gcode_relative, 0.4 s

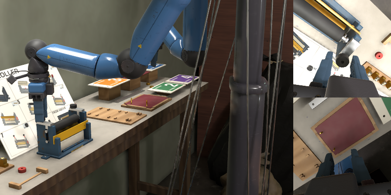R 277 -456 195, 9 -10 -99, -71 -70 0, 36. L 572 159 138, 0 0 -100, -9 100 0, 36. Camera 38 1598 624, 12 -96 -27, -99 -12 0

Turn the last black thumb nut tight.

T1 G91 G1 X0.2 Y0.2 Z0.0
T2 G91 G1 X-0.4 Y0.5 Z0.2 A0.0 B0.0 C27.2 S36.5
